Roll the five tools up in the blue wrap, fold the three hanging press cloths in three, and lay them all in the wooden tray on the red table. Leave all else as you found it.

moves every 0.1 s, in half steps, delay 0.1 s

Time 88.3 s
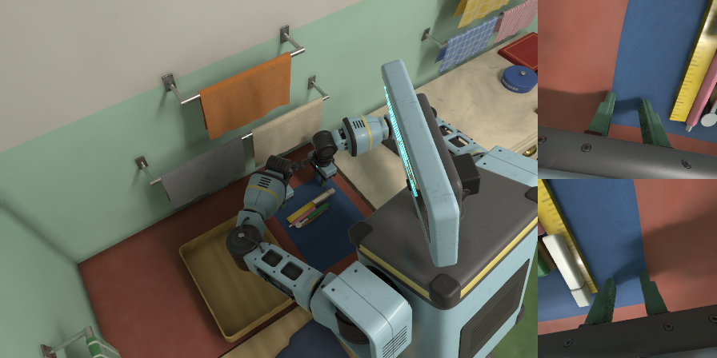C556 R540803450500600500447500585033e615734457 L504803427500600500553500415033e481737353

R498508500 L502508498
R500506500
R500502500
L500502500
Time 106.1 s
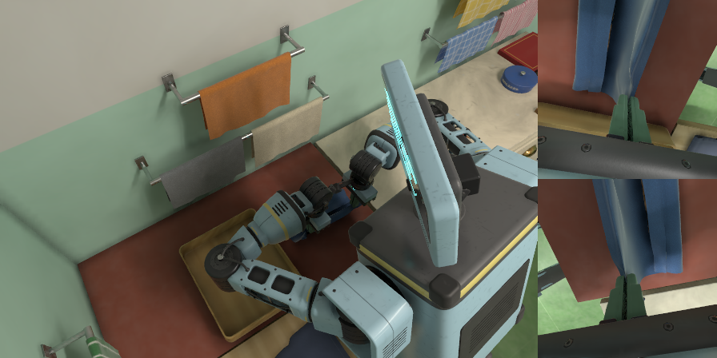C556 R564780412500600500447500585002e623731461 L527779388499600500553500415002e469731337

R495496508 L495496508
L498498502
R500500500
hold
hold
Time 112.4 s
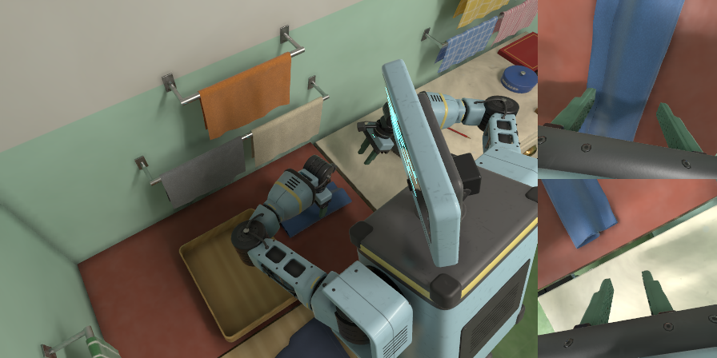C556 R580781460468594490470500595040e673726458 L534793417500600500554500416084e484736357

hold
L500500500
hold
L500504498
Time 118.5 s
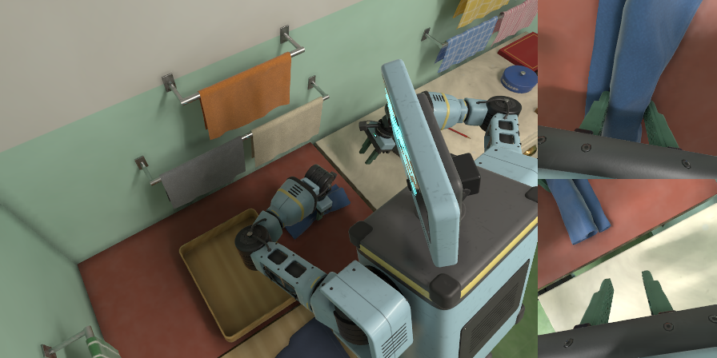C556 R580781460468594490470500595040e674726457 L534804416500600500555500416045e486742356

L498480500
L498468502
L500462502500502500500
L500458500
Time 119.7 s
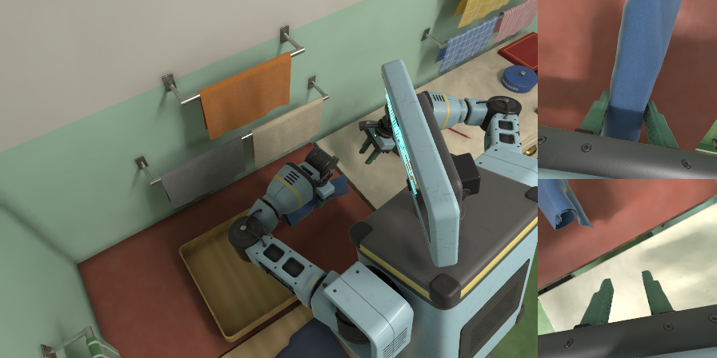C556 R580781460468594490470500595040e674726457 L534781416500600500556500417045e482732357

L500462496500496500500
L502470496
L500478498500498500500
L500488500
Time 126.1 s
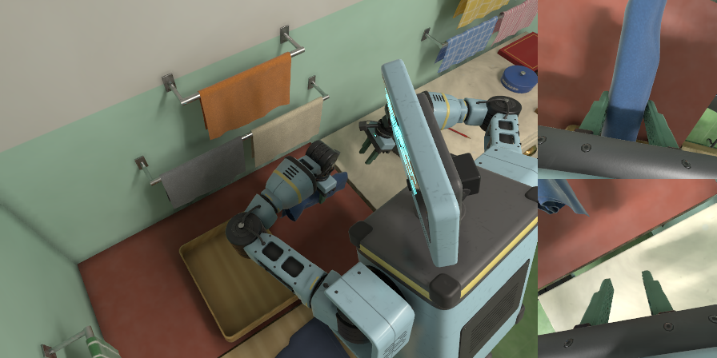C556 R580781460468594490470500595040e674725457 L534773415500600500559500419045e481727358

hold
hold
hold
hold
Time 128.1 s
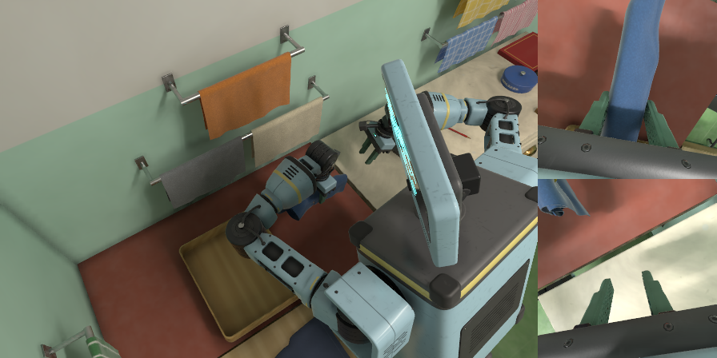C556 R580781460468594490470500595040e674726457 L534773415500600500559500419045e481727358

hold
hold
hold
hold
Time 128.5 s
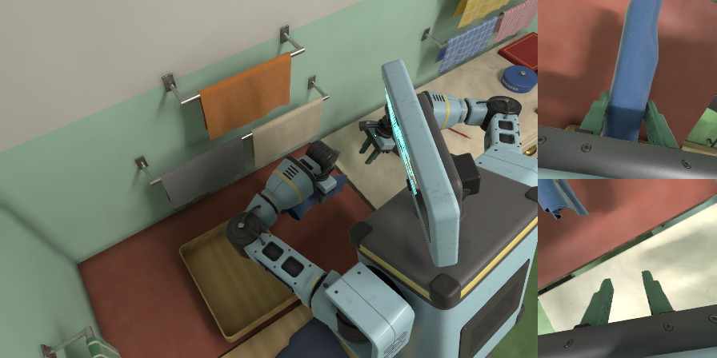C556 R580781460468594490470500595040e674726457 L534773415500600500559500419045e481727358

L489496491500492500500
L478492482500484500500
L470490473500480500500
L463488465498474500500
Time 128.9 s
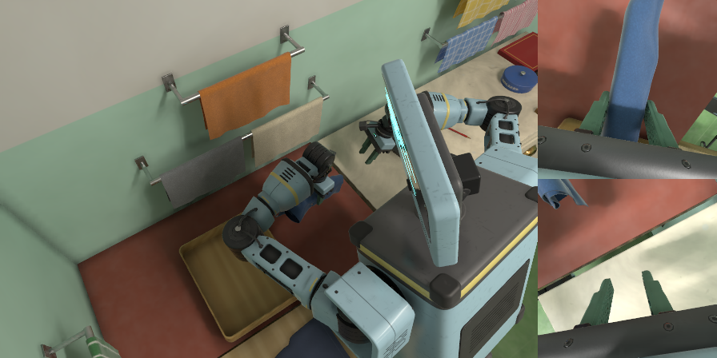C556 R580781460468594490470500595040e674725457 L530772412500600501566500425045e478727354

L461488463498472500500
L461488463500472500500
L461490463500472500500
L461490465500472500500
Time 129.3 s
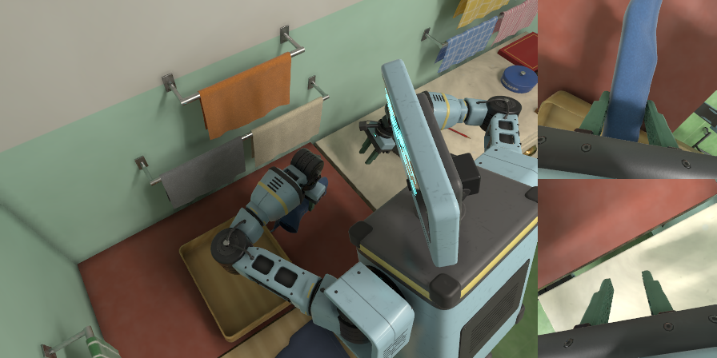C556 R580781460468594489470500595040e674725457 L522770404500600500579500439045e473727346

L461492465498472500500
L461494465498472500500
L461494465500472500500
L461496463500474500500
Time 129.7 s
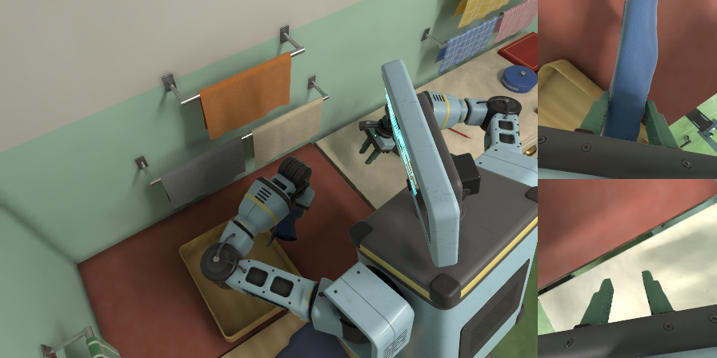C556 R580781460468594489470500595040e674726457 L513768397500600500591500458045e468726336

L461498463498474500505
L461500465498474500505
L461500465500474500500
L461500465500474502505
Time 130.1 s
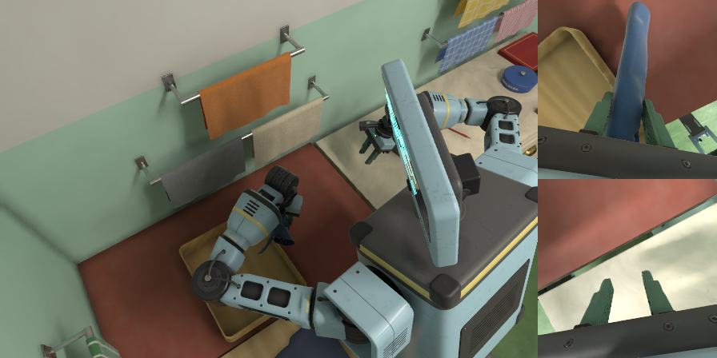C556 R580781460468594489470500595040e674725457 L504768389501600500597499477039e464726325

L461500465500474502500e488488451
L461502465498474500505
L461502465498474500500
L461502465500472500500
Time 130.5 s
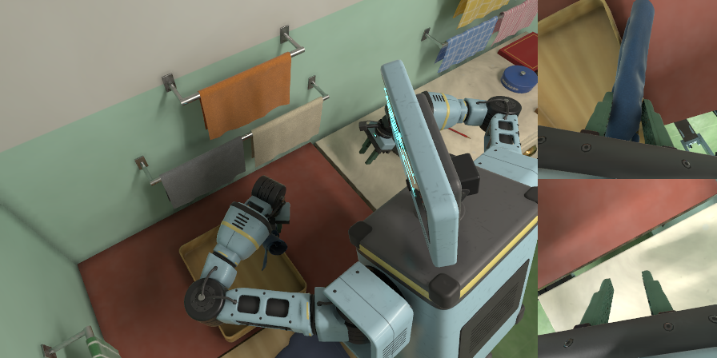C556 R580780460468594490470500596040e674726457 L494768380500600499600500500036e461724311

L461504465500472500505
L461504465500472500500
L463504465500472500500
L463506465500472502505
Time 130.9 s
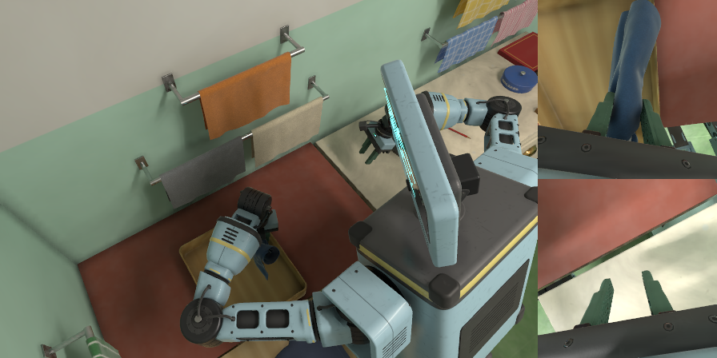C556 R580780460468594490470500595040e674726457 L486769374501600500598500519036e460723302

L463508467498470500505
L463508467500472500500
L463508467500472500500
L463508467500472502500
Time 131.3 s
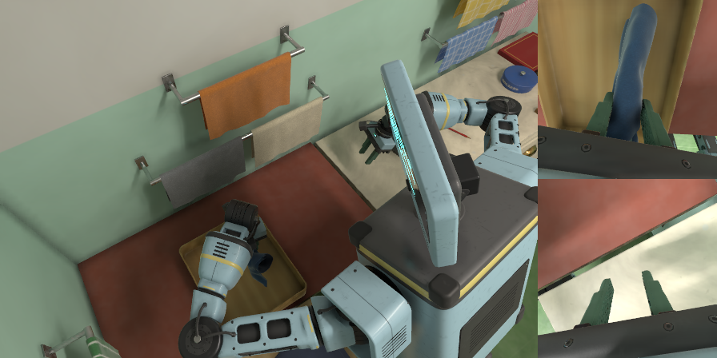C556 R580781460468594489470500595040e674726457 L478771366500600500592500540035e461722292

L470508475500478502500
L481506484500484500500
L491502493
L498500498
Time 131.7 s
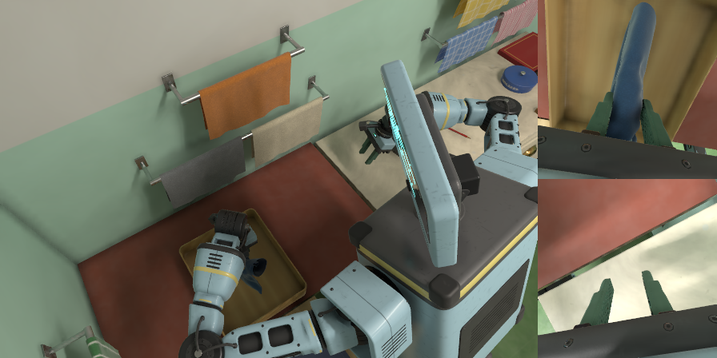C556 R580781460468594490470500595040e674726457 L472773361500600500585500553035e462721284

hold
hold
hold
hold
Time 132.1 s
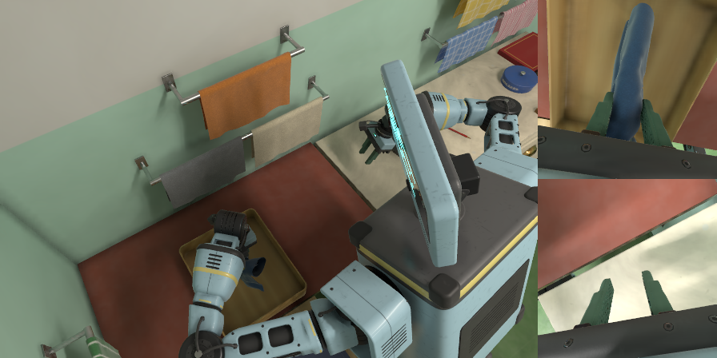C556 R580781460468594490470500595040e674726457 L472773361500600499585500553035e462721284

hold
hold
hold
hold
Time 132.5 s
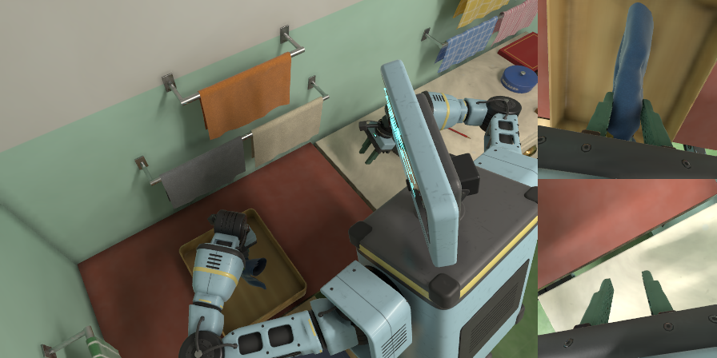C556 R580781460468594490470500595040e674726457 L472773361500600499585500553036e462721284

hold
hold
hold
hold
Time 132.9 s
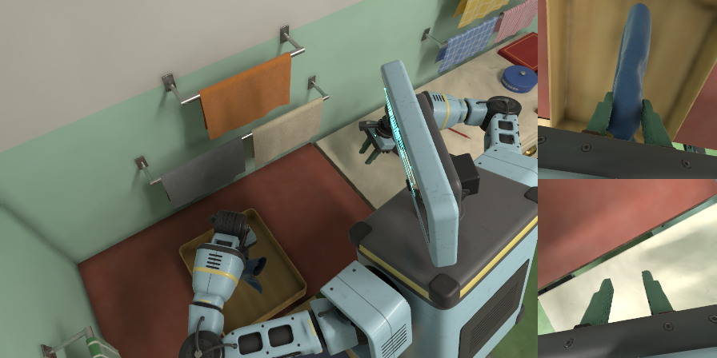C556 R580781460468594490470500595040e674726457 L472773361500600499585500553036e462721284

hold
hold
hold
hold
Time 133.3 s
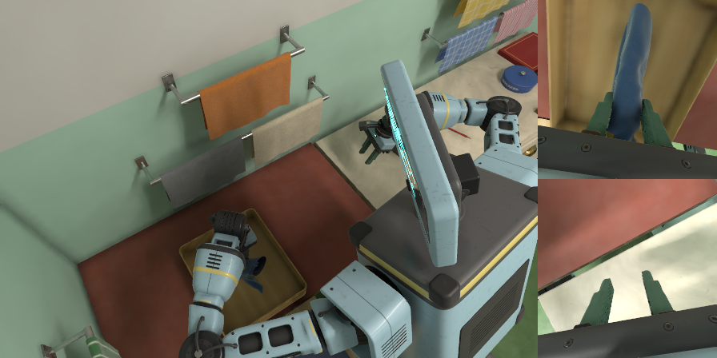C556 R580781460468594490470500595040e674726457 L472773361500600499585500553035e462721284

hold
hold
hold
hold
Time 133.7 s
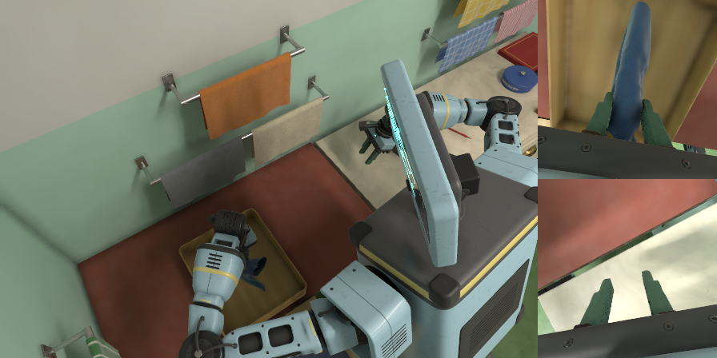C556 R580781460468594490470500595040e674726457 L472773361500600500585500553035e462721284

hold
hold
hold
hold
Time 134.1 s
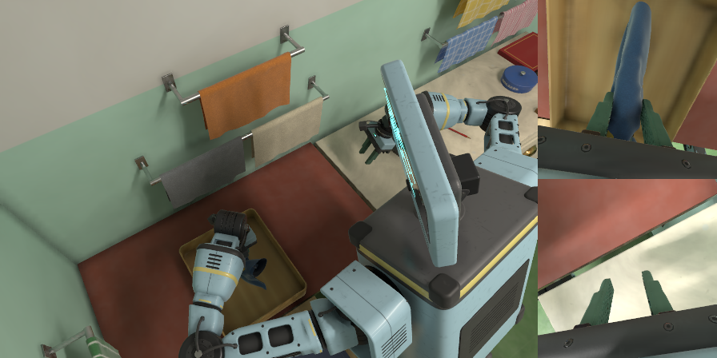C556 R580781460468594490470500595040e674726457 L472773361500600500585500553035e462721284

hold
hold
hold
hold
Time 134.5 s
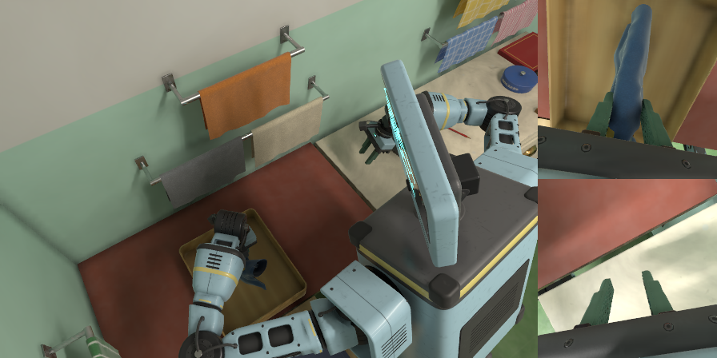C556 R580781460468594490470500595040e674726457 L472773361500600500585500553035e462721284

hold
hold
hold
hold
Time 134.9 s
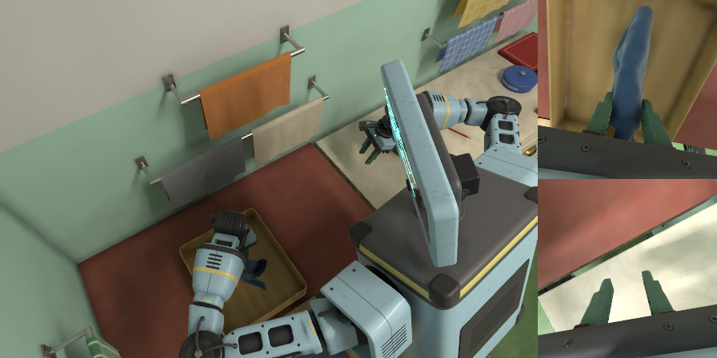C556 R580781460468594490470500595040e674726457 L472773361500600499585500553035e462721284

hold
hold
hold
hold
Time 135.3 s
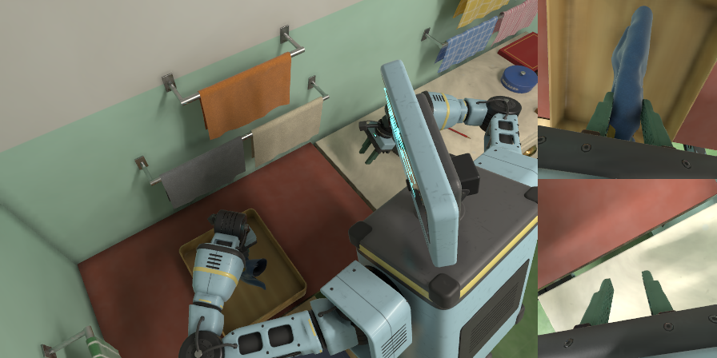C556 R580781460468594490470500595040e674726457 L472773361500600499585500553036e462721284

hold
hold
hold
hold
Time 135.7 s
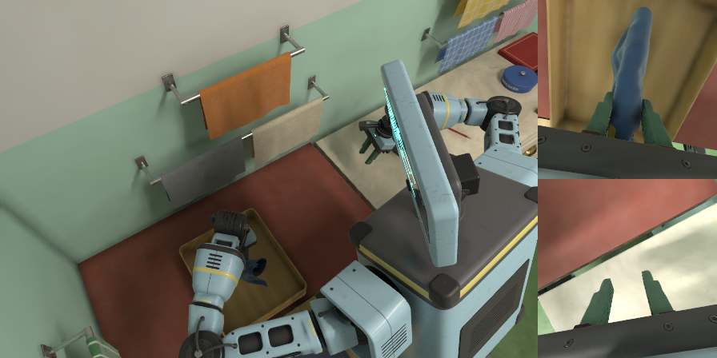C556 R580781460468594490470500595040e674726457 L472773361500600499585500553035e462721284

hold
hold
hold
hold
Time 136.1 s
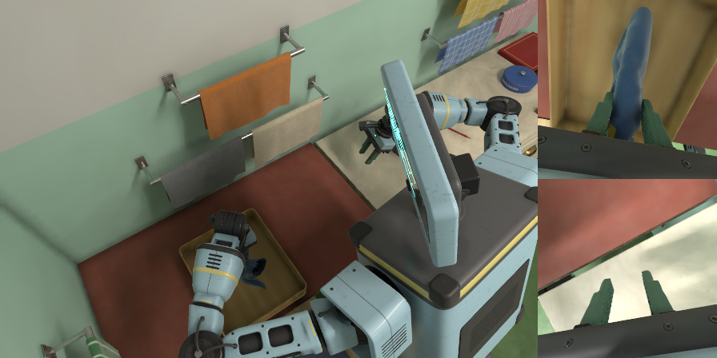C556 R580781460468594490470500595040e674726457 L472773361500600499585500553035e462721284

hold
hold
L500512500506500503500
L498526500513500509500
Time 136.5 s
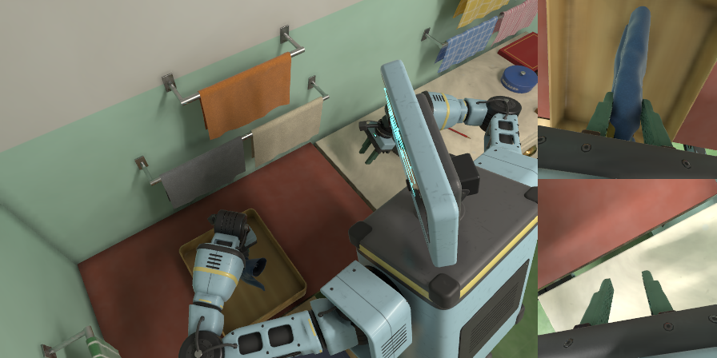C556 R580781460468594490470500595040e674726457 L472773361500600500585500553035e462721284

L496538496517500511500
L496544496519500512500
L494542495519500510500
L489540493515500509500
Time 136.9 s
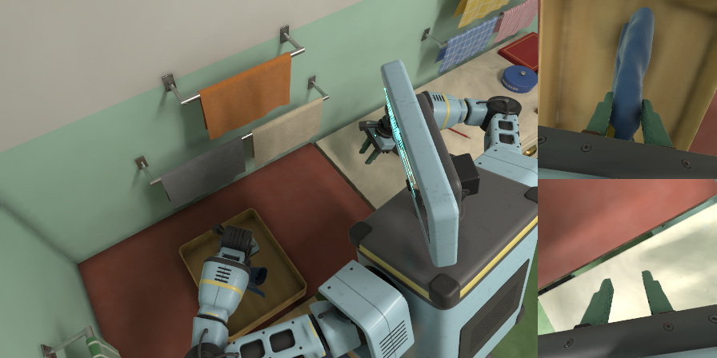C556 R580781460468594490470500595040e674726457 L471782361492599513585500553035e464722277

L485538491508500505500
L479534488506500503500
L472532482504500504500
L468530479
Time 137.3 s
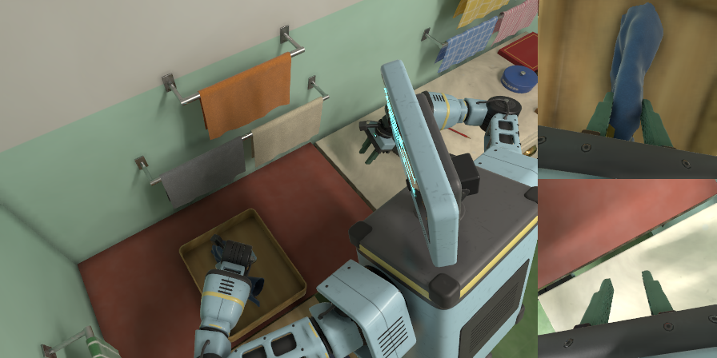C556 R580781460468594490470500595040e674726457 L467790358488597520585500553036e467722272

L466528479
L466528479500498500500
L466526477
L468524479500500500500
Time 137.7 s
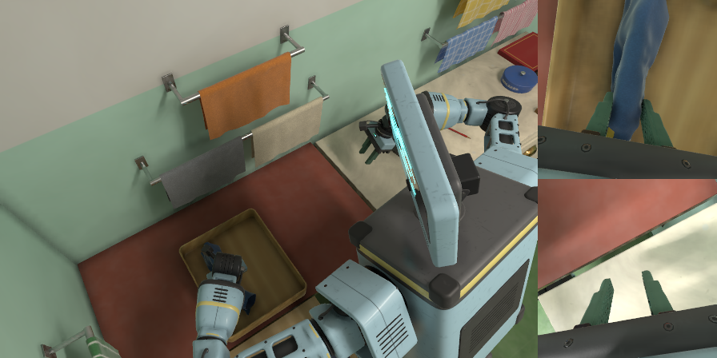C556 R580781460468594490470500595040e674726457 L459797353487597520585500553036e469721267

L475518484
L481512488
L489506493
hold
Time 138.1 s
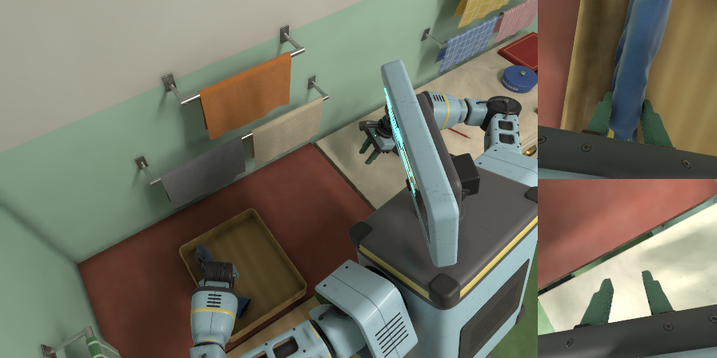C556 R580781460468594490470500595040e674726457 L455800350487597521585500553035e469720266

hold
hold
hold
hold
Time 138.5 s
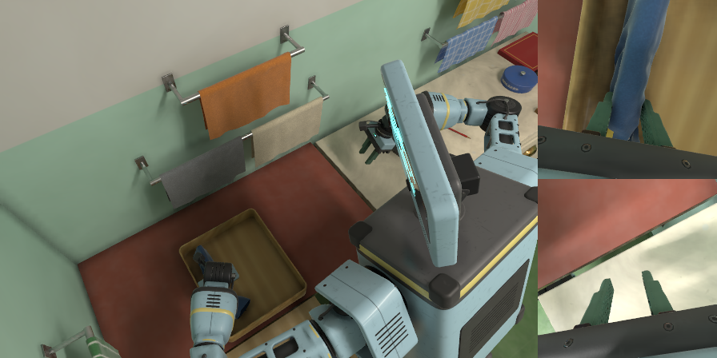C556 R580781460468594490470500595040e674726457 L455800350487597521585500553035e469720266

L500502500
L502504500
L502506500
L500500500
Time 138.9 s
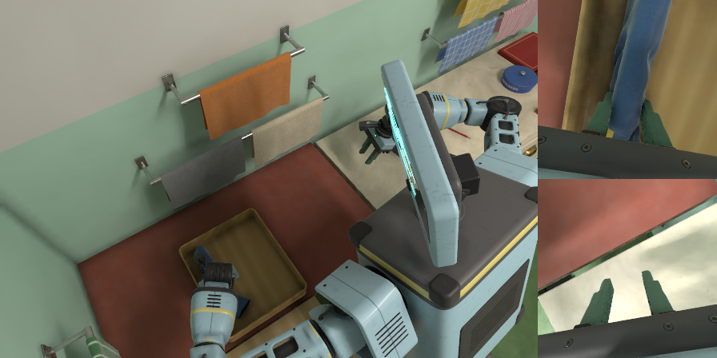C556 R580780460468594490470500595040e674726457 L455800350487597521585500553035e469720266

hold
hold
hold
hold
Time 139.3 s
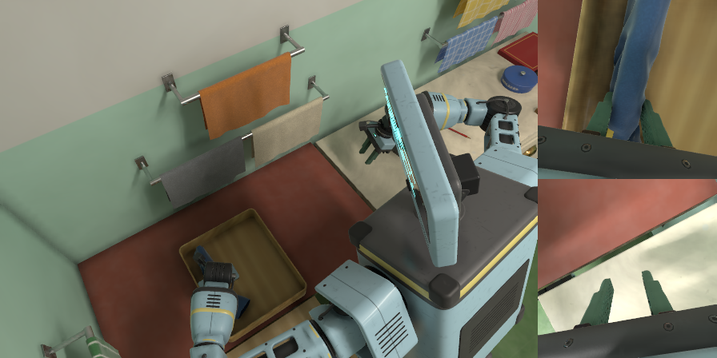C556 R580781460468594490470500595040e674726457 L455800350487597521585500553035e469720266

hold
hold
hold
L500500500500500500514
